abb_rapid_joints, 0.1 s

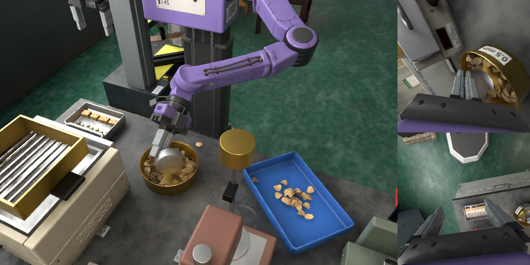R joints 141 39 59 111 97 99 -151, 429 -133 246, 0 0 -100, 0 100 0, 94. L joints 65 50 101 102 1 63 -67, 671 203 73, 86 -2 -52, -43 53 -73, 6. Torso joints 738. Camera 1101 538 668, -64 -32 -70, -42 91 -3
T_ROB_R: MoveAbsJ [140.6,38.5,59.1,110.7,96.7,98.9,-151.4], vmax, fine, tool0;
T_ROB_R: g_MoveTo 94.0;
T_ROB_L: MoveAbsJ [64.6,49.7,101.1,101.6,0.8,62.6,-66.6], vmax, fine, tool0;
T_ROB_L: g_MoveTo 5.9;
Set_torso [738.5];

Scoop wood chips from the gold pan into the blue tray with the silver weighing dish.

T_ROB_R: MoveAbsJ [140.7,38.5,59.1,110.8,96.7,98.9,-151.4], vmax, fine, tool0;
T_ROB_L: MoveAbsJ [59.9,52.4,103.9,104.6,-1.8,56.4,-56.5], vmax, fine, tool0;
T_ROB_L: g_MoveTo 5.0;
